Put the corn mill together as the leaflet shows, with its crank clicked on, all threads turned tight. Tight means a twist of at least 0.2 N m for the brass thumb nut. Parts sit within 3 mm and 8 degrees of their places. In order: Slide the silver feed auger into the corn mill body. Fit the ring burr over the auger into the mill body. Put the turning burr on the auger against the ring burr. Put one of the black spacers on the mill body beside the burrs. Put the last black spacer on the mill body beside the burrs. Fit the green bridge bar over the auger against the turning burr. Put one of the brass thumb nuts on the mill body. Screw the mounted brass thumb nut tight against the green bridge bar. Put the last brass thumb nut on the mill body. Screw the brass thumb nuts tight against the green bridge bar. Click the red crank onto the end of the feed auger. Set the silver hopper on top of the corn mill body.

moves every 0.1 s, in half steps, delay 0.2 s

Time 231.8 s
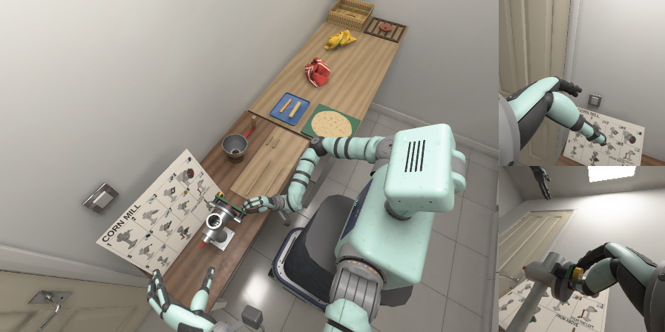C559 R498702323407520468473405516018t512524604i519554605m508554605e579704398 L471616262480550584597522510081t513510603i518411604m503411605e529658189

R507494501495500494500
R505492502484500477500t509545471m495480490
R506492504475500463500
R504492505473500458500
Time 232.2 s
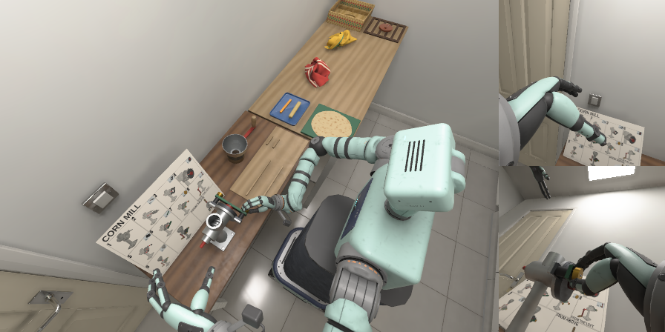C559 R498702324408522468471406518018t511523604i519553605m509554605e579704398 L471616262480550584597522510081t513510603i518411604m503411605e529658189

R504492507473500458500t512545470m504484492
R502492508472500456500
R499494507473500453500
R499496507474502455500
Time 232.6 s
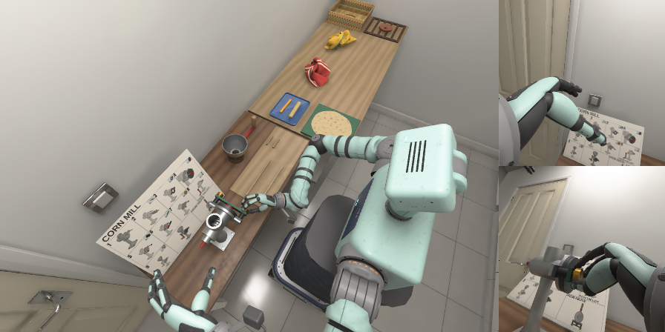C559 R498702323417541461446423534017t510523604i520553605m499552605e578702400 L471616262480550584597522510081t513510603i518411604m503411605e529658189

R499500507478502464500m503481490
R497504508488500479500t508542472m504479488e489480505
Rt500533477i496472483m505479489
R495510507t499530480i497477487m507478490
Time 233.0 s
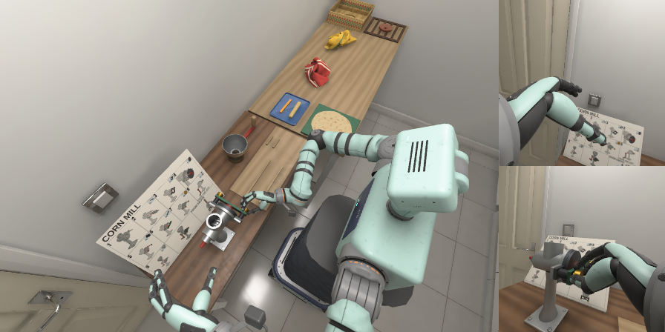C559 R499700323432555452427449546007t520534601i520550605m499556607e575696402 L471616261480550584597522510081t513510603i518411604m503411605e529658189

Rt498527484i497479490m506480492
R499504507t498516493i498489495m504488496
R508492507t500502499i500499499m501500500
R514484511t500499499i500501499m499502500
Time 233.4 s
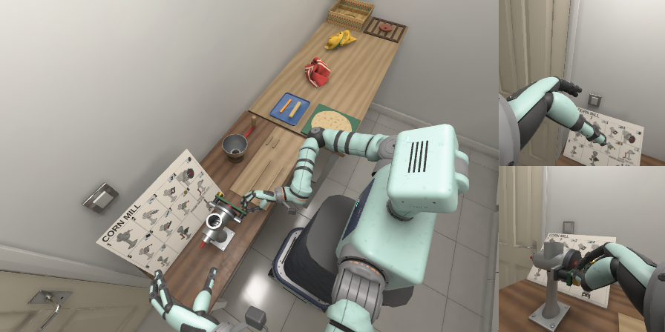C559 R499700323433556451426452546001t521536601i519545603m498554606e574694403 L472616261480550584597522510081t513510603i518411604m503411605e529658189

R521480516t499498499i500502499m499503500
R521486516502500504500t499493501i500504500m500505500
R512496507507500510500t496486503i500512502m502508500
R504504503511500517500t494482504i499515503m504509500
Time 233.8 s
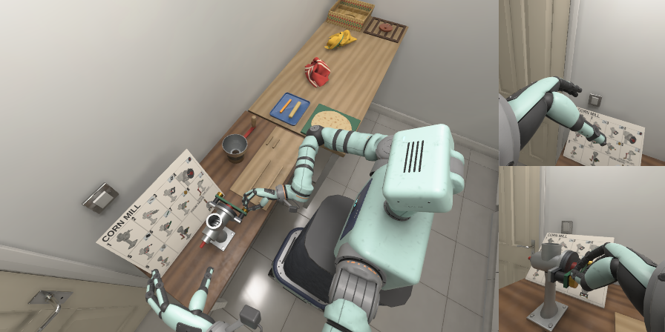C559 R501698325434557451425453547003t521535600i519546603m498555606e575692405 L470616262480550584597522510081t513510603i518411604m503411605e529658189

R496510502515500526500t494485503i499513502m503506500
R495514504520500532500t496490502m503503500
R496514506521500534500t497495501i499504500
R498514505520500532500
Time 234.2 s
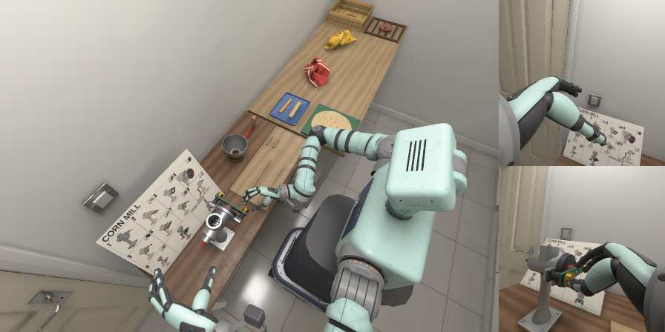C559 R501699327427552455432440543031t516519604i519561606m501564606e577695405 L471616262480550584597522510081t513510603i518411604m503411605e529658189

R498512505520500532500t499499500
R497510499516500528500
R493506490511500519500
R491502486507500510500m501500500
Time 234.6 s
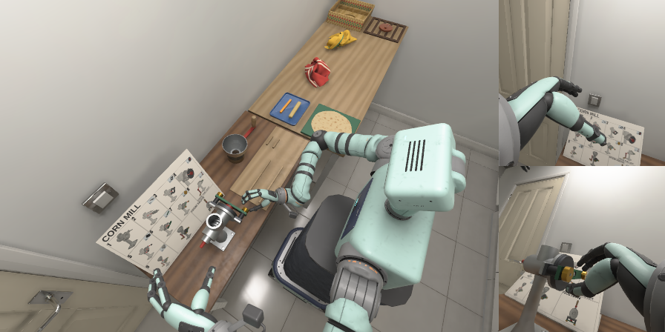C559 R500702328415538463450419531038t513514605i518564606m503565606e581701404 L471616262480550584597522510081t513510603i518411604m503411605e529658189

R491498486502500504500
R487492495
R475482512
R480476514
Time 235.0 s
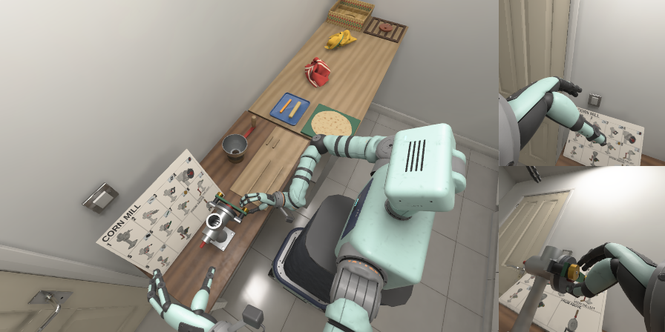C559 R497703325412532465457413526038t513514605i518565606m503565606e580704400 L471616262480550584597522510081t513510603i518411604m503411605e529658189

R508474498
R532470484
R542466477t503506500
R547484473t509509500
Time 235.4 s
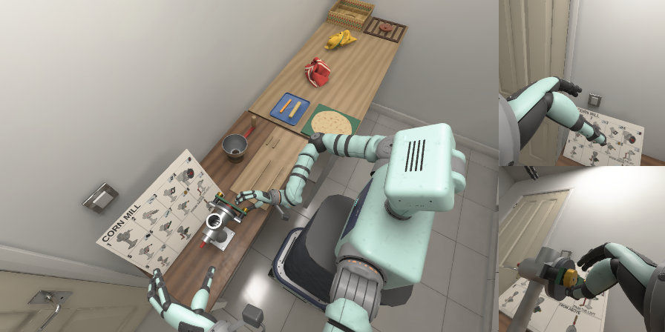C559 R494699327412533465457414527043t510509605i518565606m504565606e578701401 L471616262480550584597522510081t513510603i518411604m503411605e529658189

R546526471t512513501
R526554481t507508500e516532483
R493544504t501501500
R470530521t499498500
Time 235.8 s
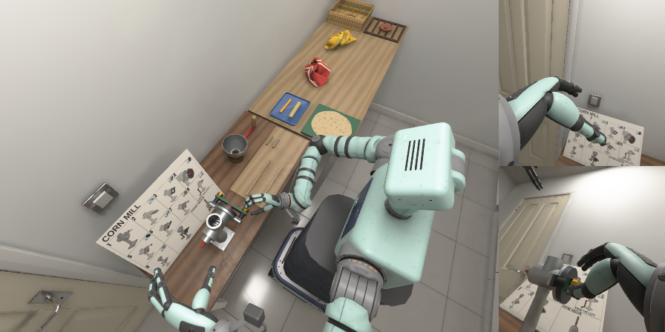C559 R503699321412532465458413526038t513514604i518565606m504565606e581705399 L471616262480550584597522510081t513510603i518411604m503411605e529658189

R459534531t498498500m499495500
R455516531m498490499
R454474529t499499500i498491500m498490499
R473444518i499491499m499498499
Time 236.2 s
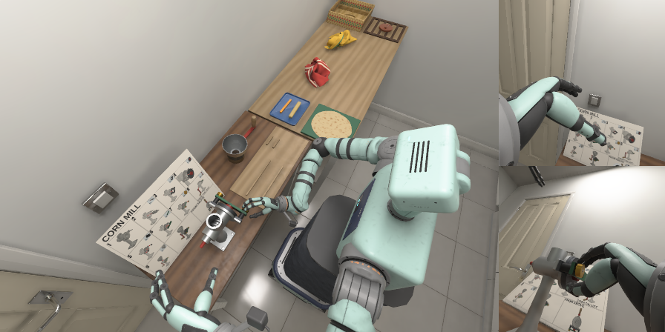C559 R500706323412531465459413526045t514515605i520573606m505572606e581706399 L472616261480550584597522510081t513510603i518411604m503411605e529658189

R509450496m500501500
R538464482i500499500
R546464475i500502500
R547482473t508508500e502510490
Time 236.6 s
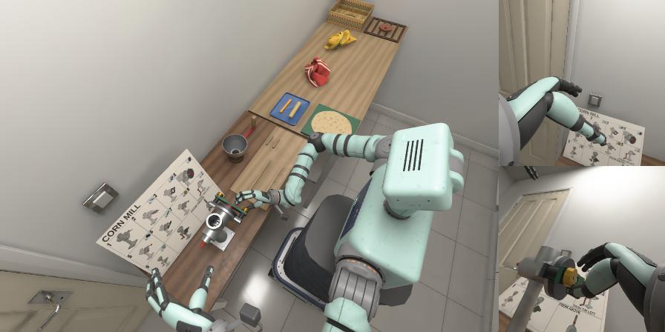C559 R493700327412533465457414527039t510511605i518563605m503563605e578701401 L470616262480550584597522510081t513510603i518411604m503411605e529658189

R544526472t511513500i500501500e514528482
R525554483t504507500e519534484
R494542505t500501500
R471530523
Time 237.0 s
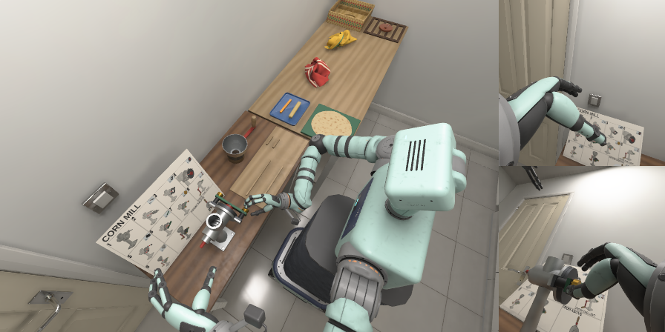C559 R503699321412533465457414527038t513514604i518565605m504564605e580704399 L471616262480550584597522510081t513510603i518411604m503411605e529658189

R459532531t499498500
R461520526m497490500
R474490515m498489499
R495466503504500507500i498490500m499496499
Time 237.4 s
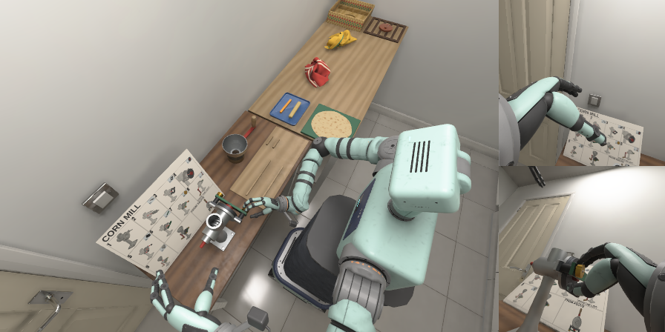C559 R500706323412531465459412526044t513515604i520571605m505573606e581705399 L473615261480550584597522510081t513510603i518411604m503411605e529658189

R513470494518500527500i499493500m500501500
R518484491520500532500i500498500
R513494494511500519500i500501500
hold
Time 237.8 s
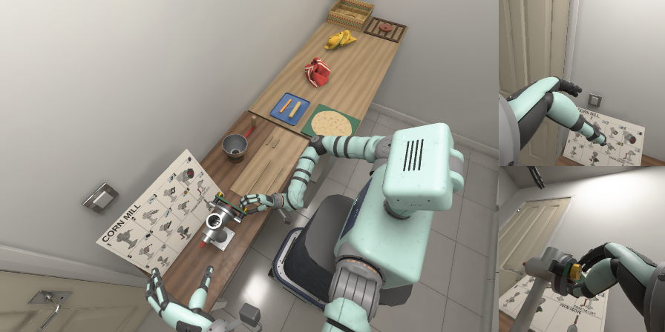C559 R497703325409526467466408521036t513514604i517563605m503563605e580704399 L470616262480550584597522510081t513510603i518411604m503411605e529658189

R501498502i500502500
hold
hold
Rt500502500i500498500m500498500
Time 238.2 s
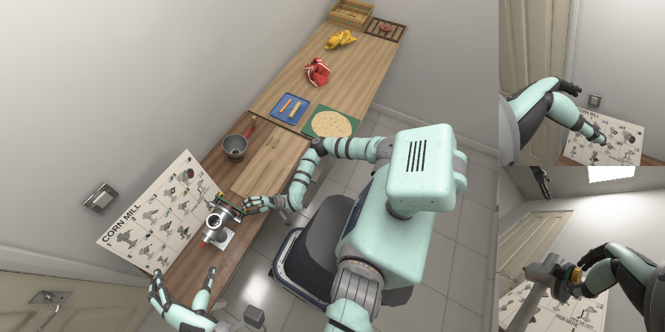C559 R498702324407520468474405516038t513514604i517564605m503565605e580705398 L471616262480550584597522510081t513510603i518411604m503411605e529658189

Rt500505500i500495500m500495500
hold
Rt500504500i500495500m500495500
Rt500504500i500495500m500495500
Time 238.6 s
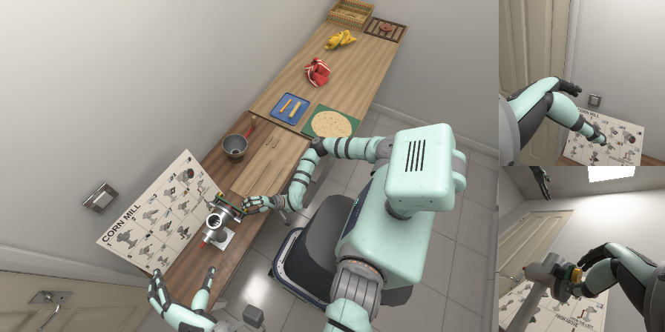C559 R498702324408520468474405516035t513515604i517563605m503563605e580705399 L471616262480550584597522510081t513510603i518411604m503411605e529658189

Ri500495500m500495500
Rt499504500i500495500m500495500
Rt499499500i501500500m500495500
Rt500505499i500496499m500498499
